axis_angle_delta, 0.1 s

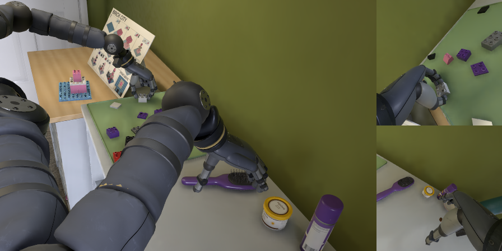R 370 -449 1051, 0 0 -100, 88 -48 0, 96, tips 15 -12 123, 21 106 124, 4 106 125, -13 107 122, -28 104 102. L 648 172 876, 0 0 -100, -80 60 0, 31, tips 15 -23 124, 23 -69 125, 6 -70 125, -10 -40 67, -22 -39 59. Base. Camera -37 -701 1492, 62 56 -56, 71 -70 9

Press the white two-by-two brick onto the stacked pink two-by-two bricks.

right position: 0.0 0.0 0.0
left position: 0.0 0.0 0.0; gripper: 2.6; thumb: 0.0 0.0 0.0; index: 0.0 0.5 0.0; middle: 0.0 0.4 0.0; ring: 0.0 0.0 -0.1; little: 0.0 0.0 0.0
base: 0.0 0.0 0.0
